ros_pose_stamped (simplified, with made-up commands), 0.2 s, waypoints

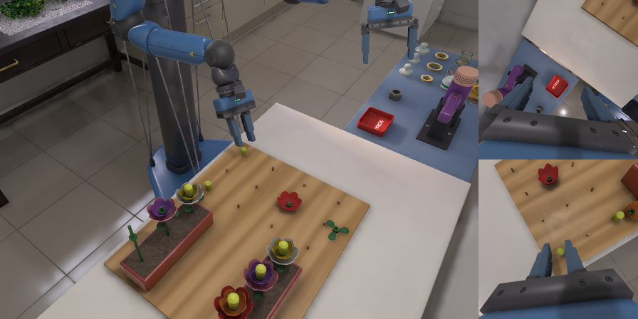R 404 -254 69, 49 -20 -85, -39 -92 0, 28. L 632 42 253, 29 -10 -95, -89 -40 -23, 94. Base. Camera 807 -846 711, -41 58 -71, 81 58 0
right_pose: {position: {x: 0.4036, y: -0.2543, z: 0.0692}, orientation: {x: 0.942, y: -0.190, z: 0.271, w: 0.052}}
right_gripper: {position: 0.0280}
left_pose: {position: {x: 0.6315, y: 0.0424, z: 0.2534}, orientation: {x: -0.824, y: 0.545, z: -0.148, w: 0.039}}
left_gripper: {position: 0.0940}
base: {forward: 0.0000, left: 0.0000, turn_left: 0.000}

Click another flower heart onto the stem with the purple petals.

right_pose: {position: {x: 0.4059, y: -0.2557, z: 0.0499}, orientation: {x: 0.942, y: -0.196, z: 0.267, w: 0.055}}
left_pose: {position: {x: 0.6325, y: 0.0422, z: 0.2538}, orientation: {x: -0.824, y: 0.545, z: -0.148, w: 0.039}}
base: {forward: 0.0002, left: -0.0006, turn_left: 0.000}
